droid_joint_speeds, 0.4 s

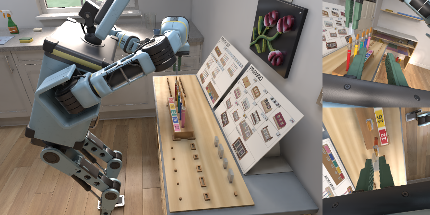R joints 140 1 -94 77 -66 91 -14, 472 67 1084, 0 1 -100, -100 1 0, 12. L joints 75 93 -68 137 14 35 -120, 356 195 1066, 25 -97 4, -97 -25 0, 36. Torso joints 410. Base. Camera 318 -989 1559, 6 83 -55, 100 -9 -2

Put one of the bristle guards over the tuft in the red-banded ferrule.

[-0.10, -0.13, -0.04, -0.27, 0.08, 0.16, -0.13, 1.00, 0.00, 0.00, 0.00, 0.00, 0.00, 0.00, 0.00, 0.68, 0.000, 0.000, 0.000, 0.000]
